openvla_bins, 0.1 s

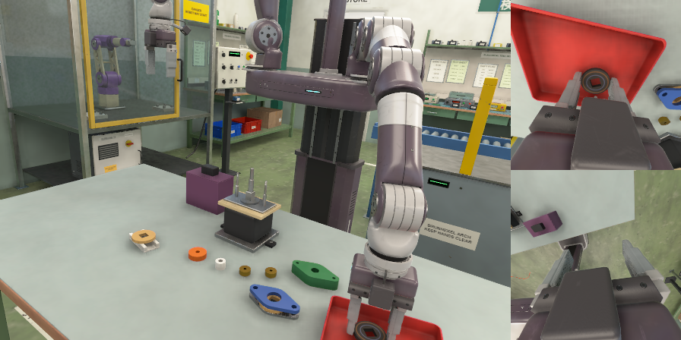R -298 -309 1078, -8 94 32, -77 -26 58, 94. L 193 266 572, -7 95 31, -93 -18 31, 52. Base. Camera 438, 7 -95 -31

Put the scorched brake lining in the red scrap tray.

128 128 128 128 128 128 255 128 128 128 128 128 128 123 128 128 128
